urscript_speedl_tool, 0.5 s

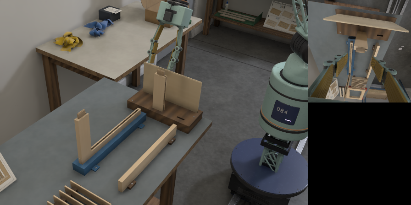R 66 735 1327, -22 91 -36, 84 0 -54, 82. Base. Camera 1037, 3 58 81, 100 -5 0

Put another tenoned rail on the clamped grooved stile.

speedl(in_tool([0.065, -0.001, 0.139, 0.00, 0.00, 0.00]), a=5)
rq_move(136)
set_base([0.000, 0.000, 0.000])
